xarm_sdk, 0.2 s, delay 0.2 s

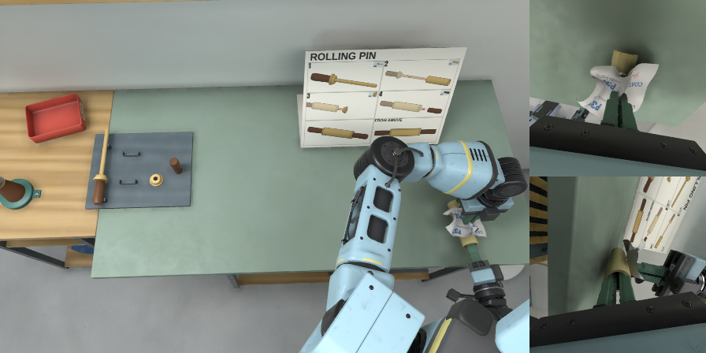R 453 80 41, 71 68 -18, -20 45 87, 7. L 494 117 64, -14 -14 -98, 69 -73 1, 3. Base. Camera -76 362 1097, 29 23 -93, 63 -78 0
right.set_servo_cartesian([452.6, 80.4, 41.0, 101.9, 27.2, 139.0])
right.set_gripper_position(54)
left.set_servo_cartesian([494.2, 116.8, 63.9, 179.3, 11.4, 43.2])
left.set_gripper_position(27)
base.move(0.0, 0.0, 0.0)

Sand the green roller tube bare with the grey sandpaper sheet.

right.set_servo_cartesian([450.7, 81.4, 41.9, 102.8, 32.8, 140.9])
right.set_gripper_position(170)
left.set_servo_cartesian([514.0, 140.8, 53.2, 179.6, 11.3, 43.3])
left.set_gripper_position(48)
base.move(0.0, 0.1, 0.0)
